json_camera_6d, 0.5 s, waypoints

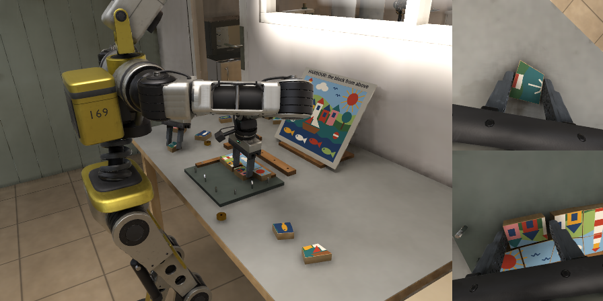R 54 56 1201, -4 84 53, -55 -46 69, 61. L -205 -23 1452, -12 98 18, -83 -20 53, 41. Base. Camera 601, -5 -91 -42
{"right": {"position": [0.054, 0.056, 1.201], "rotation": [-0.832, 0.269, -0.486, -0.554, -0.463, 0.692], "gripper": 0.061}, "left": {"position": [-0.205, -0.023, 1.452], "rotation": [-0.549, 0.087, -0.831, -0.826, -0.204, 0.525], "gripper": 0.041}, "base": [0.000, 0.000, 0.000]}

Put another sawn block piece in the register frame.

{"right": {"position": [0.047, 0.052, 1.211], "rotation": [-0.832, 0.269, -0.486, -0.554, -0.461, 0.693], "gripper": 0.061}, "left": {"position": [-0.205, -0.024, 1.452], "rotation": [-0.549, 0.087, -0.831, -0.826, -0.203, 0.525], "gripper": 0.041}, "base": [0.000, 0.000, 0.000]}
